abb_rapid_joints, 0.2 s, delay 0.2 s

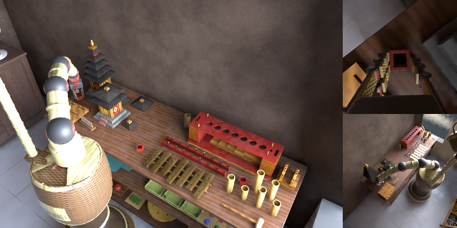R joints -35 59 25 50 5 29 -12, 707 488 28, 21 20 -96, 69 -73 0, 39. Torso joints 244. Base. Camera -657 -854 1422, 68 29 -67, 37 -93 -2
MoveAbsJ [-35.0,58.9,24.6,50.1,4.8,29.1,-12.5], vmax, fine, tool0;
g_MoveTo 38.8;
Set_torso [244.3];
Set_base [0.0,0.0,0.0];

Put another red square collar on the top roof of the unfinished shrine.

MoveAbsJ [-34.8,50.6,25.3,55.7,2.5,30.8,-6.9], vmax, fine, tool0;
g_MoveTo 30.5;
Set_base [0.1,0.0,0.0];
